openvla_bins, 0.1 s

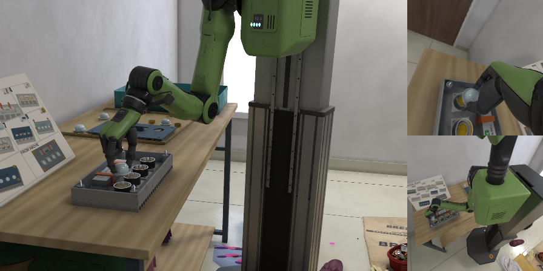R -202 73 1041, -2 96 29, -63 21 -75, 18, tips 15 24 124, 15 70 126, 7 45 63, -10 43 56. Base. Camera 461, 2 -96 -28

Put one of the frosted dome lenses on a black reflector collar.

128 128 128 128 128 128 9 128 128 128 128 128 128 128 128 128 128 128 128 128 128 128
